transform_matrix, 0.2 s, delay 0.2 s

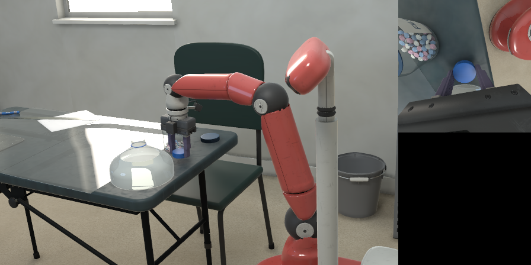R 502 -39 777, 4 0 -100, -99 11 -4, 48. Camera -474 1389 1452, 50 -80 -34, -86 -50 -8
matrix: -0.108 -0.993 0.043 0.502 -0.994 0.108 -0.002 -0.039 -0.002 -0.043 -0.999 0.777; gripper: 0.048

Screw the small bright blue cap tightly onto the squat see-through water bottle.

matrix: 0.282 -0.925 0.256 0.513 -0.956 -0.294 -0.008 -0.016 0.083 -0.242 -0.967 0.865; gripper: 0.038
